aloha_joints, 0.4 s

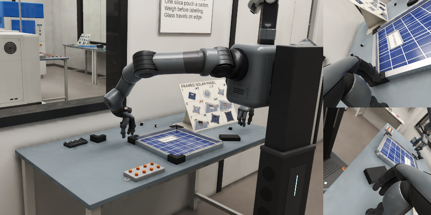R joints 70 90 -120 98 -26 45 54, 393 -323 76, 0 0 -100, -9 100 0, 39, tips 17 19 124, 26 75 125, 6 74 125, -13 40 66. L joints 52 81 -77 87 131 -40 -69, 541 373 75, 0 0 -100, -50 87 0, 45, tips 16 -16 123, 26 -78 125, 6 -77 124, -13 -40 66. Torso joints 729. Base. Camera -882 1161 620, 80 -55 -24, -56 -83 4
[0.904, 1.410, -1.346, 1.526, 2.289, -0.693, -1.206, 0.47, 0.016, -0.016, 0.123, 0.026, -0.078, 0.125, 0.006, -0.077, 0.124, -0.013, -0.040, 0.066, 1.223, 1.579, -2.100, 1.717, -0.446, 0.778, 0.946, 0.41, 0.017, 0.019, 0.124, 0.026, 0.075, 0.125, 0.006, 0.074, 0.125, -0.013, 0.040, 0.066, 0.729, 0.000, 0.000, 0.000]

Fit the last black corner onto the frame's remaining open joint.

[0.919, 1.427, -1.345, 1.540, 2.281, -0.696, -1.172, 0.47, 0.016, -0.016, 0.123, 0.026, -0.077, 0.124, 0.006, -0.077, 0.124, -0.013, -0.041, 0.066, 1.221, 1.577, -2.099, 1.714, -0.444, 0.778, 0.945, 0.41, 0.017, 0.019, 0.124, 0.026, 0.075, 0.125, 0.006, 0.074, 0.125, -0.013, 0.040, 0.067, 0.729, 0.000, 0.000, 0.000]
